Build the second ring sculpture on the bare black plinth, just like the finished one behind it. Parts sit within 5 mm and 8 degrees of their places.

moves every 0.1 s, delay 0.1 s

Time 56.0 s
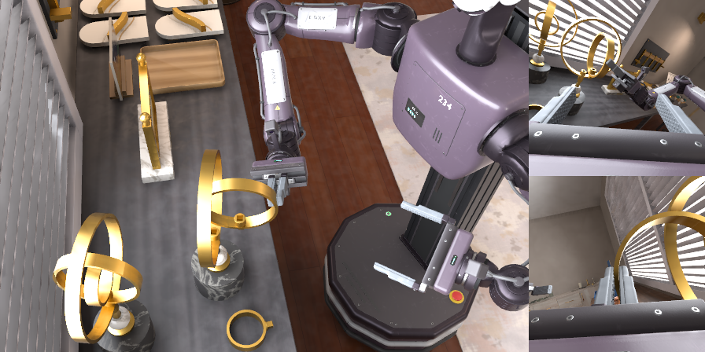C554 R505724399489461408402521503007e506718529 L556717378414508550543458580110e674758372

R502500499
R501499499
R496499499498501502500
R490498498497501503500
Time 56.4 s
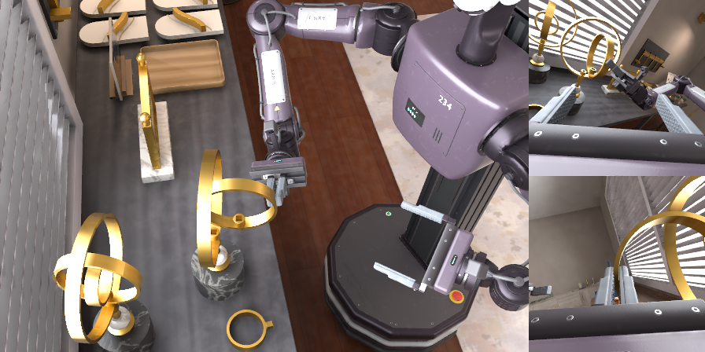C554 R505723399489461409402520503007e506718529 L556717378414508550543458580110e674758372

R484499498496501503500e499505492
R480499498496501502500e499505491
R482500498497501502500
R486500499
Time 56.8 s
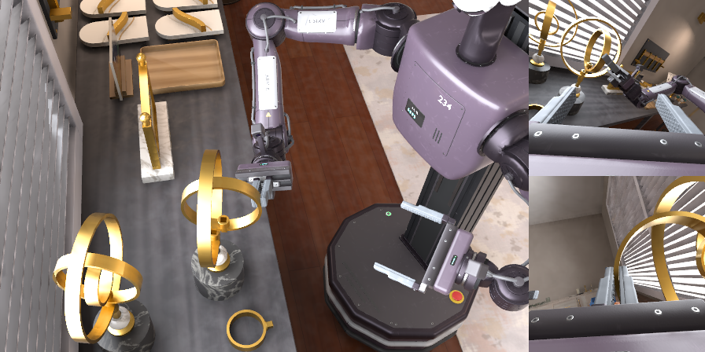C554 R497723398489455411402518503007e505720526 L556717378414508550543458580110e674759371

R491501500
R495500500
R499500500500501501500
hold
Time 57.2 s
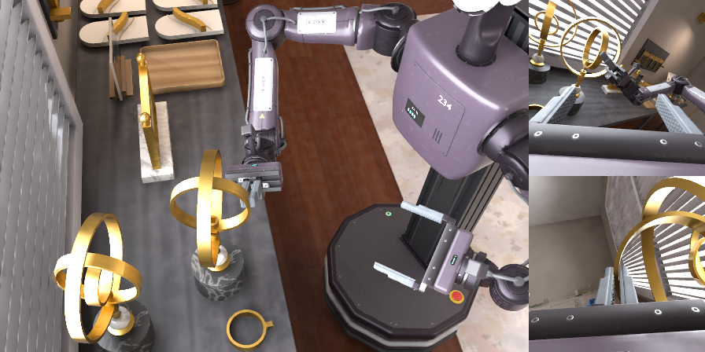C554 R492723398489455411402517504007e505720526 L556717378414508550543458580110e674759371

hold
R502500500
R502502500
R502504500
R502504499
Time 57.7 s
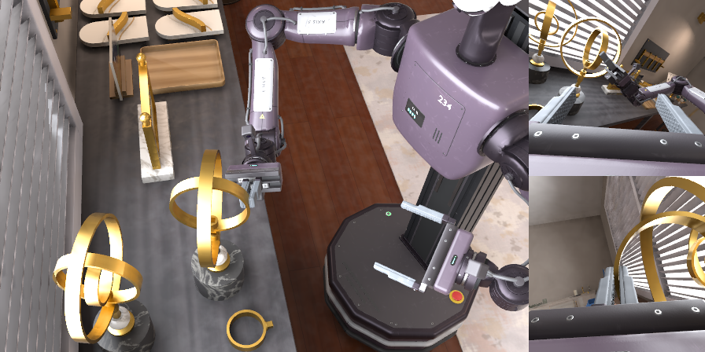C554 R492724398489455411402517504007e506721526 L556717378414508550543458580110e674759371

R502504499
R503504500
R503505500
R502505499
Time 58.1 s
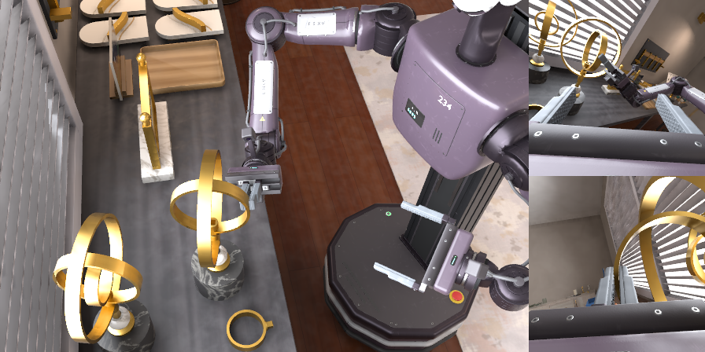C554 R492726398489455411402517504007e506722525 L556717378414508550543458580110e674759371

R502504499500500500500
R503503500
R503504500
R502504500
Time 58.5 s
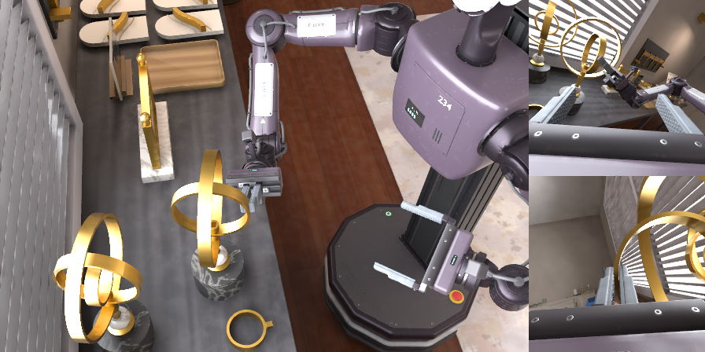C554 R493728398488455411402517504007e506723525 L556717378414508550543458580110e674759371

R502503499
hold
hold
hold
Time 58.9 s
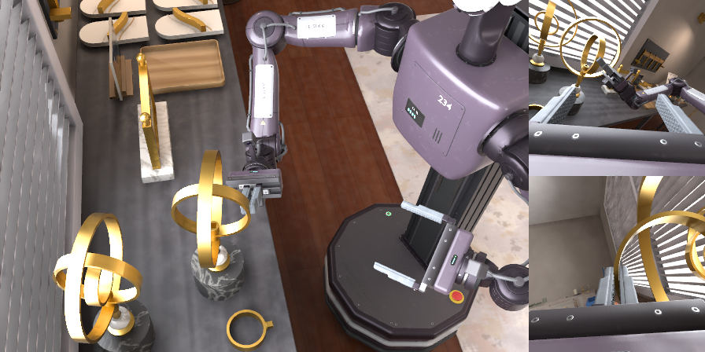C554 R493729398488455411402517504007e506724524 L556717378414508550543458580110e674759371

R501501500501500500517
hold
R502501500500500500500
hold
hold
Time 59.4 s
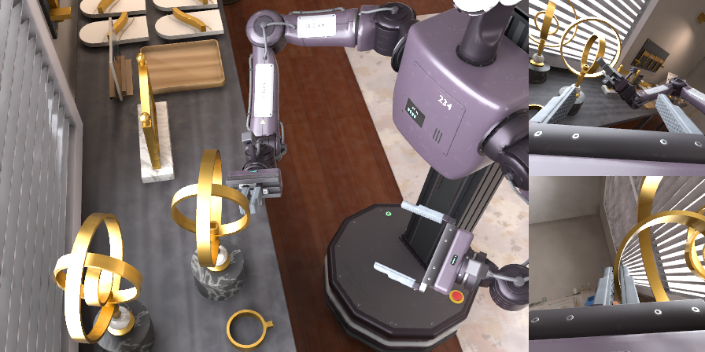C554 R492729398488456411402517504016e506724525 L556717378414508550543458580110e674759371

hold
hold
hold
hold
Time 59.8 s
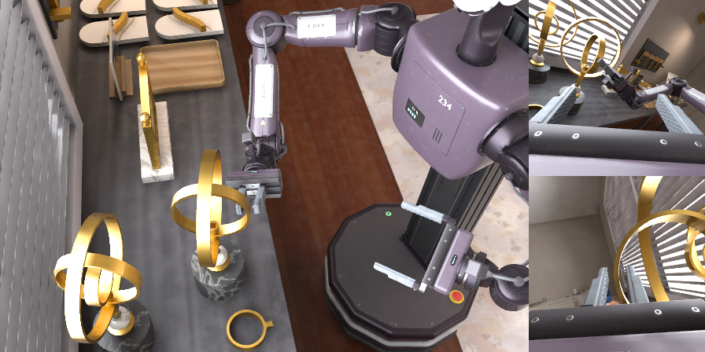C554 R493729398488455411402517504024e506724524 L556717378414508550543458580110e674759371

hold
hold
R502501502 L495506497500501500460
R503502506 L486512494500503500460
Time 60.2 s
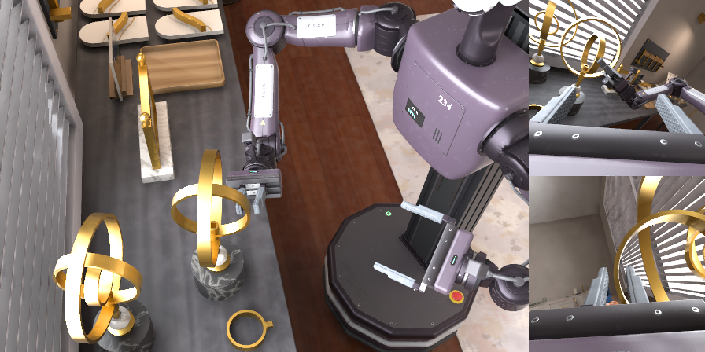C554 R493729398488455411402517504024e506724524 L556718378414508550543458580110e674759371

R503505510501500500500 L476520490500505500460
R503506514503501499500 L468526487500506500500
R503505519506502498500e503491522 L466530486501505500460
R504504524510502498500e506483532 L469530486501504500460
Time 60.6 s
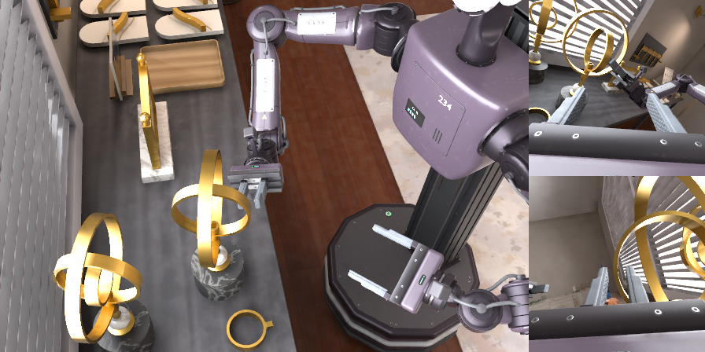C554 R493731403487459410402518506024e506723529 L543727374418508557549458576076e671751363

R504500527516503496500e512474544 L471530486500504500463e467483475
R503497528521504495500e521473554 L469530486500504501500
R503495526522503495500e526481554 L466533486500504501500
R501493524521503496500e526483543 L463536486498505500500
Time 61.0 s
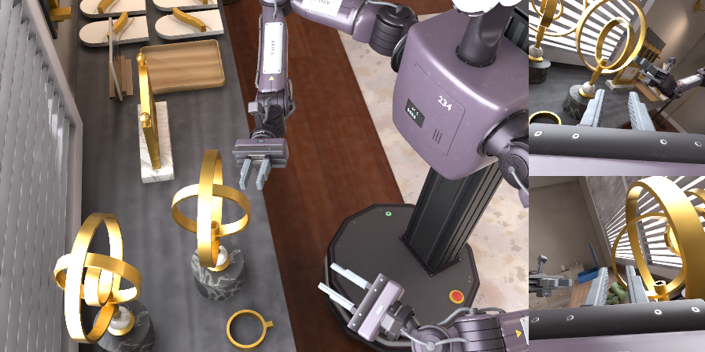C554 R494731415480484403404522516024e512713548 L528740367422507563554457572032e660744354

R500492524521502498500e526484536 L461539487495506499500
R499491525522501499500 L460542488491506497500
R497492529522501499500 L462544490485506495500
R495490533521501500500 L464542491478506493500
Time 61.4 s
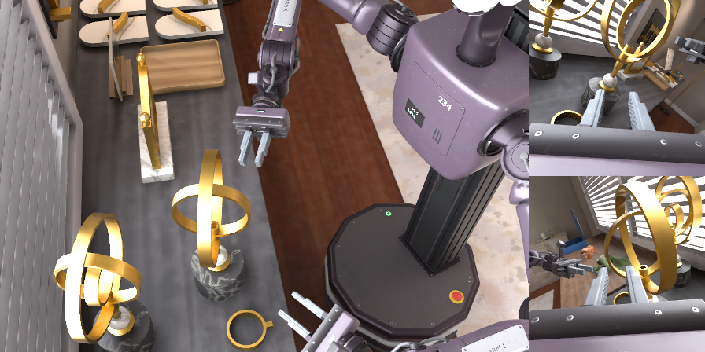C554 R493727426477515404405518525024e524707566 L510758361429515568560463571032e636744349

R495491537522502500500 L468541492473505491500
R495492539524503500500 L471539492470505490500
R496492538523505500500 L475539493469505490500
R497493536522506500500 L478538494471505491500
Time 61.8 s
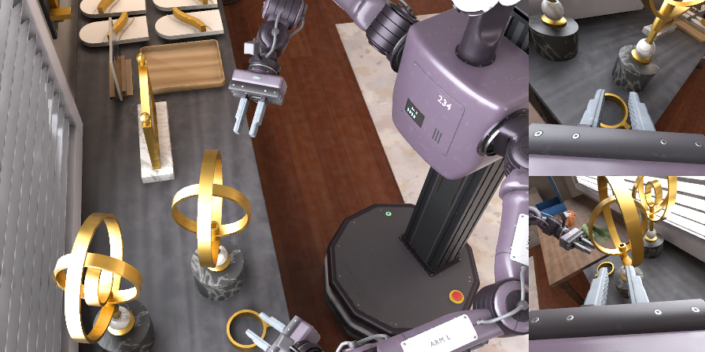C554 R489723443473544415406508534024e532705573 L495776358439551561563484576032e611732349

R499495528518504499500 L485532497479503494500
R500497518512503499500 L491524501488501497500
R501499508507502500500 L498515502495500498500
hold
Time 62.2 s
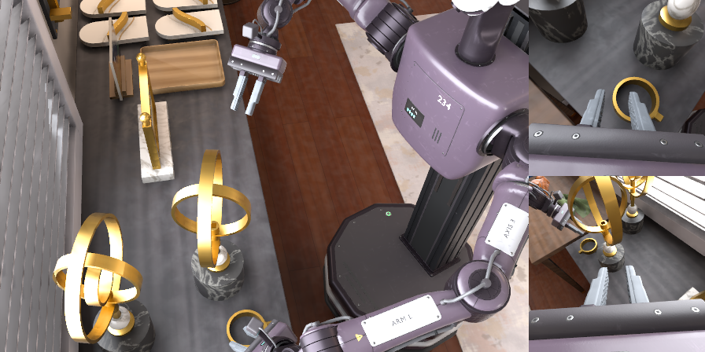C554 R488720455468562428409501541024e532701572 L488788356447570547566500575032e597726354

hold
hold
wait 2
L504501503
L505502503
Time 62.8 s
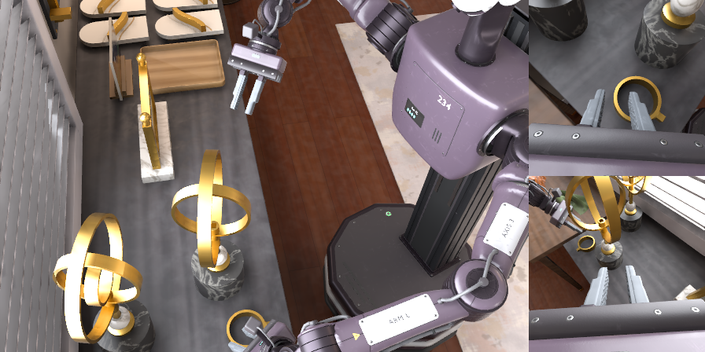C554 R488721455468563429409500541024e531700572 L488789356447571547566500576032e596726355

hold
hold
hold
L501508505
L498515507
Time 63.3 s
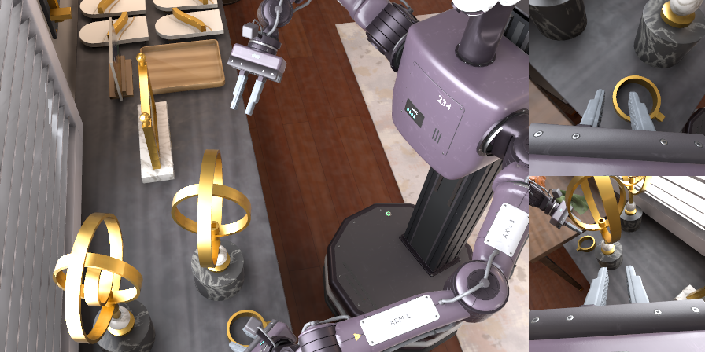C554 R488721455468563429409500541024e531700572 L488789356447571547565500576032e597726355

L496520508
L497520508
L498520508
L499518507
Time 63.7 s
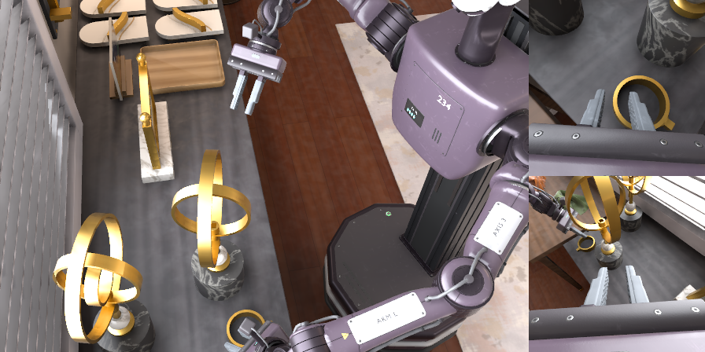C554 R488721455468563429409500541024e531700572 L485798359447571547566499575032e593729358

L501514506
L503510505
hold
L505502503
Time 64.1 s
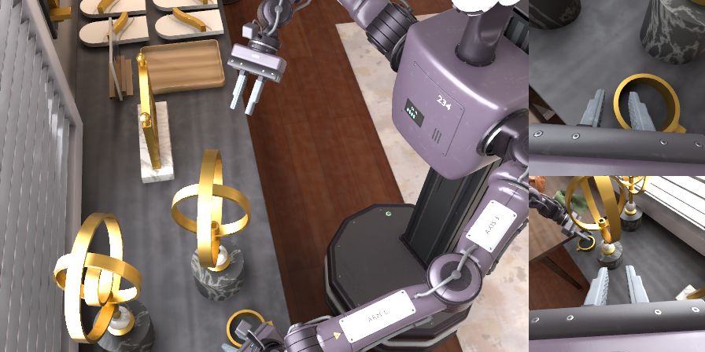C554 R488721455468563429409500541024e531700572 L484803360447571547566499575032e589731361

L505500502500500500468
L505500503
hold
hold
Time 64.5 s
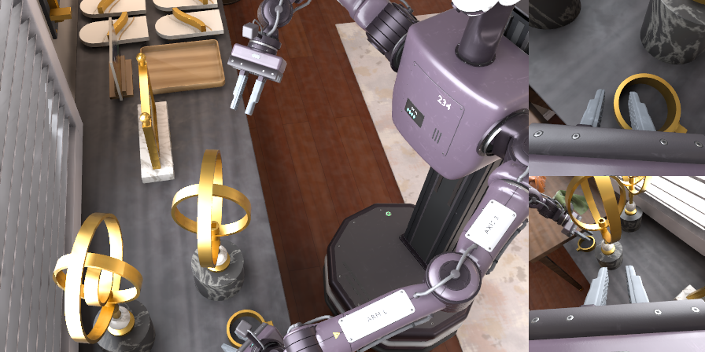C554 R488721455468563429409500541024e531700572 L483803360447571547566500575032e589731361

hold
hold
hold
hold
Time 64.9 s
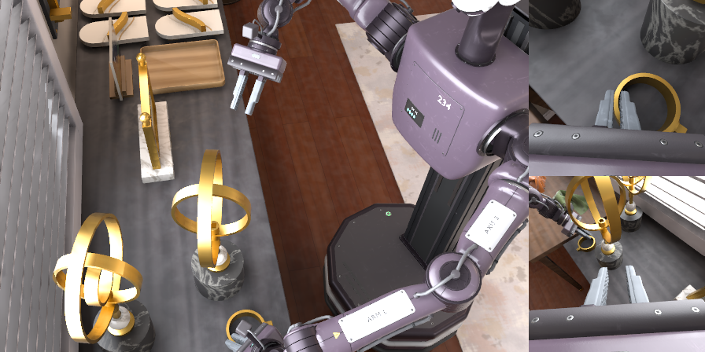C554 R488721455468563429409500541024e531700572 L483803360447571547566500575008e589731361

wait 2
L505499503
L505497503500499501500
L505491503499499502500
L506485503498500503500
L506477502494501507500
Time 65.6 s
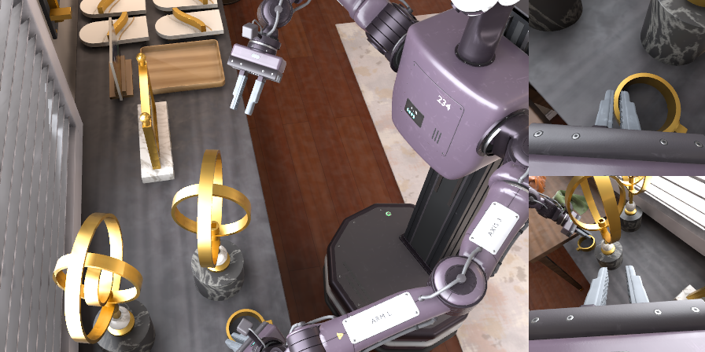C554 R488721455468563429409500541024e531700572 L483801360445571545565502576008e592732359

R503500500 L507471501490500511500
L508466501488500515500
L509462502486500519500e532505487
L510460503483500523500e536508490
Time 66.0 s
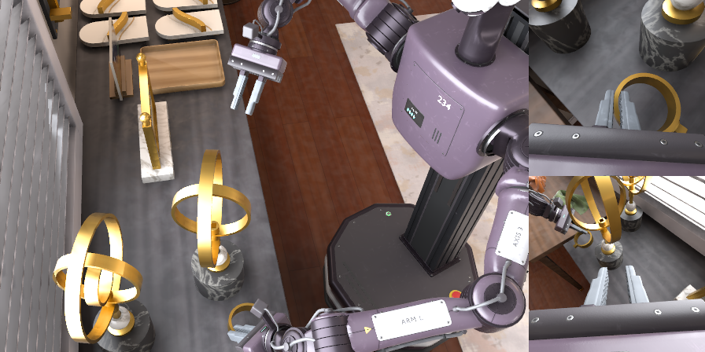C554 R488721455468563429409500541024e531700572 L485789360435567535563522574008e607732350

L511457504482500526500
L511453506485500528500
L511451507488499529500
L510450508493499530500
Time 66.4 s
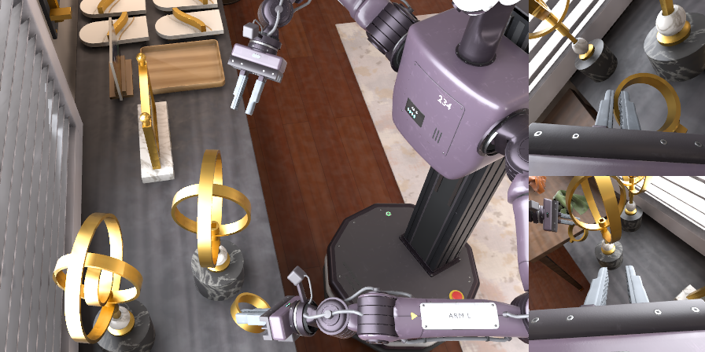C554 R488721455468563429409500541024e531700572 L489770362413545520547561563008e628733346

L508451510498500529500
L505454512503501527500
L502458513507503525500
L499462514508505523500
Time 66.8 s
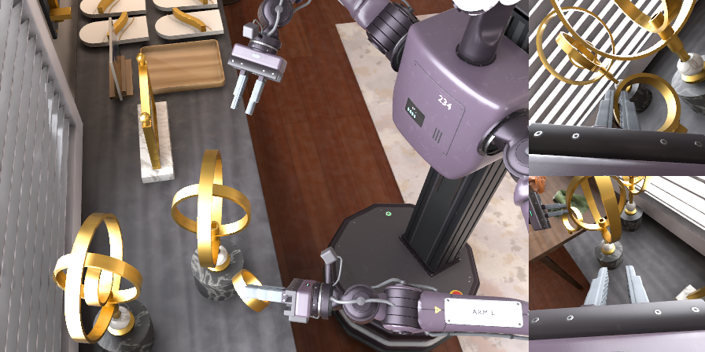C554 R488721455468563429409500541024e531700572 L492749367402507518516578560008e639736346

L497467514507506521500
L496476513504505516500
L497485510502504510500
L500492505500502505500
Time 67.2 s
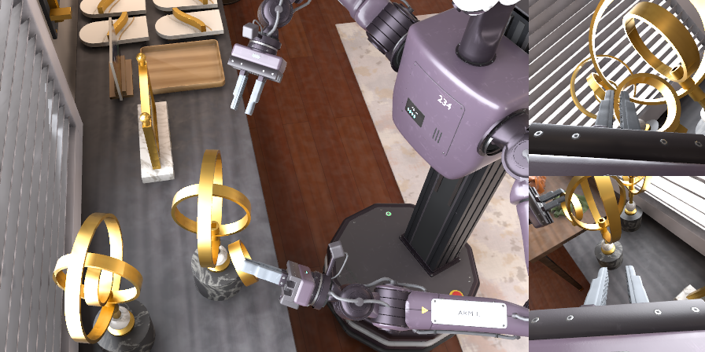C554 R488721455468563429409500541024e531700572 L490735373406476524498574567008e635742348

hold
L502500499
hold
L501500500501500501500
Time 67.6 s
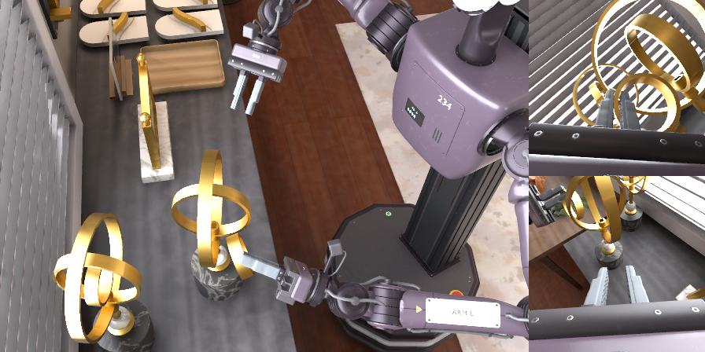C554 R488721455468563429409500541024e531700572 L490733374408472526496574567008e633743349

L499496503500502503500
L496492507499504506500
L491486514498507510500
L486483520496511512500
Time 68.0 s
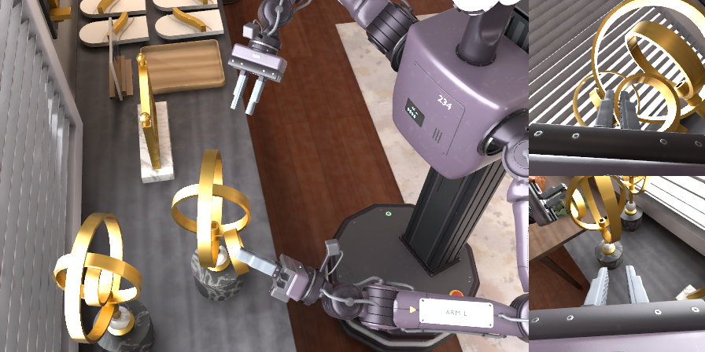C554 R488721455468563429409500541024e531700572 L488730377411466530495575566008e630745350

L483483523493514511500
L483485524492515508500
L485488524494513505500e454488509
L488491524495510503500e459484508
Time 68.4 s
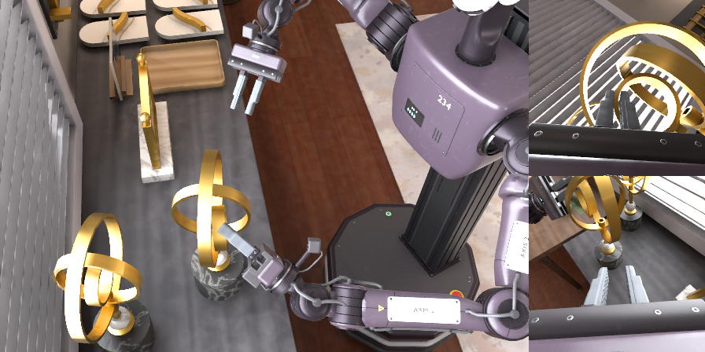C554 R488721455468563429409500541024e531700572 L480723387425458551497580560008e616745353

L493494520496507502500e468489509
L497497515e477493508
L500499509e482498508
L501500505
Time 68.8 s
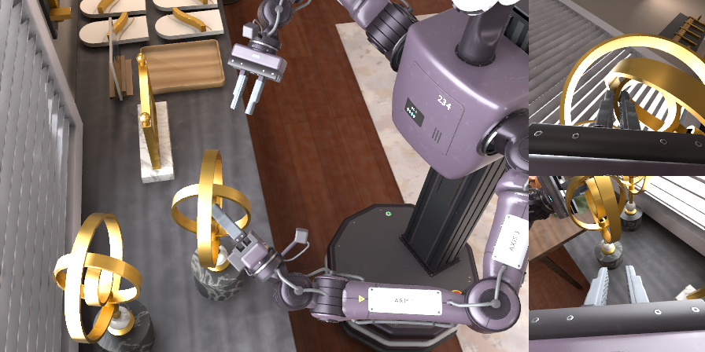C554 R488721455468563429409500541024e531700572 L476721395431460560500583556008e607740353

L502501502
hold
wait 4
L503499498
L503498498
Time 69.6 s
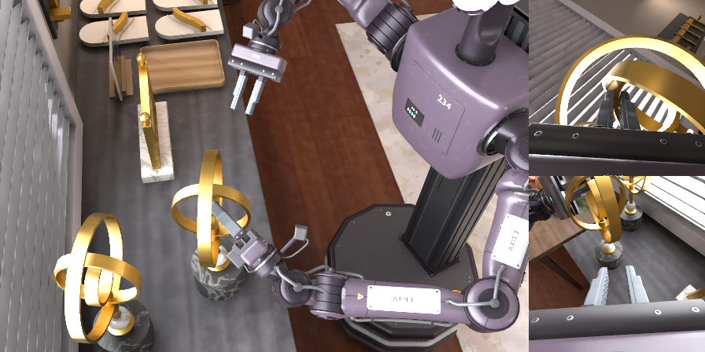C554 R488721455468563429409500541024e531700572 L476721396430460559500583556008e606740354

hold
hold
hold
L502500500500501501500
L502501501
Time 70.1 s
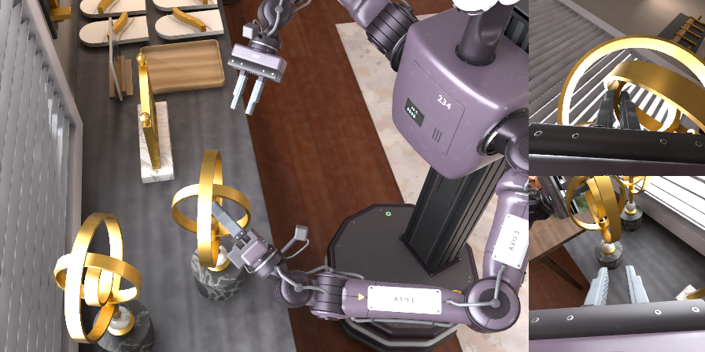C554 R488721455468563429409500541024e531700572 L476721396430460559500583556008e606739353

L502503500
L502504499
L502504499
L502504500
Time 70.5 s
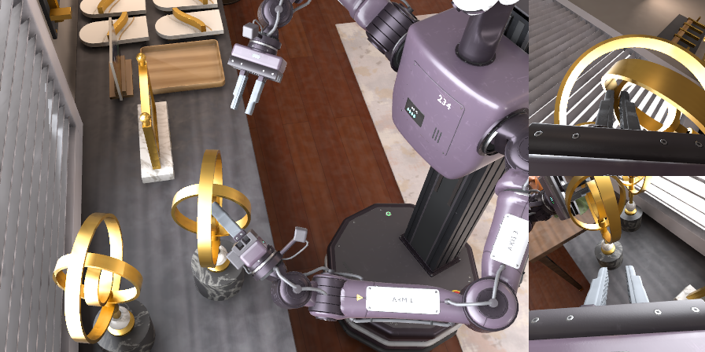C554 R488721455468563429409500541024e531700572 L476722396431459560500583556008e606740354

L502505500
L503505500
L503505500
L502504500
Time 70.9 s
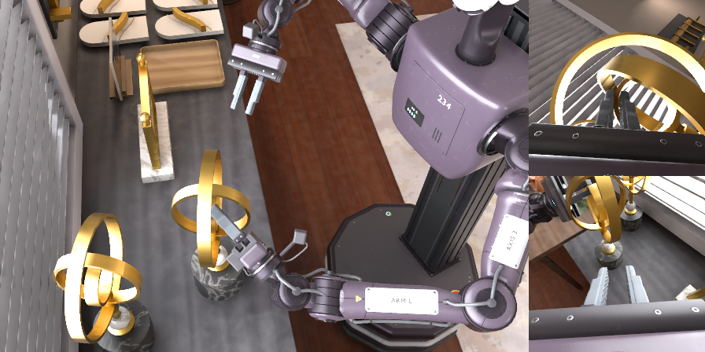C554 R488721455468563429409500541024e531700572 L476724396431459560500583556008e606741354

L502504500
L502505500
L502504499
hold
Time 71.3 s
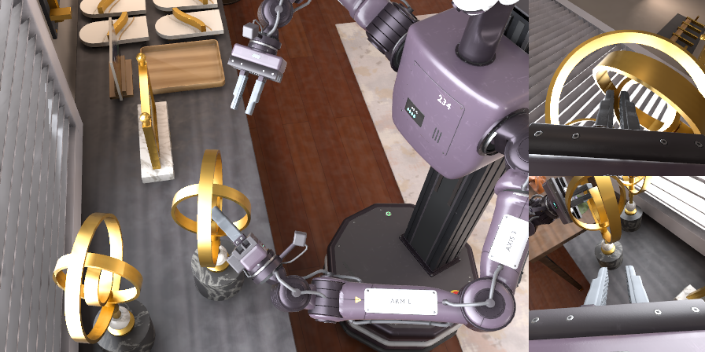C554 R488721455468563429409500541024e531700572 L476726396431459560500583556008e606742355

hold
L502501500
hold
L502501500500500500514
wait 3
